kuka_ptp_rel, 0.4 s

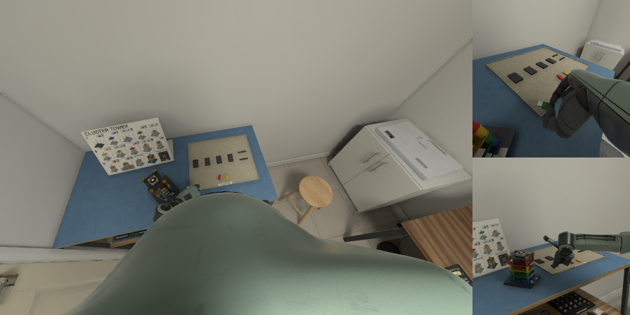R joints -49 -6 97 -45 -88 127, 464 183 59, 43 16 -89, 37 -93 1, 3, tips 23 41 129, 24 71 132, 8 54 76, -13 52 67. Torso joints 826. Base. Camera 97 -14 941, 52 -11 -85, -20 -98 0

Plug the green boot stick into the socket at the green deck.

PTP_REL {A1 -10.00, A2 5.84, A3 -6.31, A4 -0.11, A5 -1.37, A6 2.40}
GRIP(0.0)
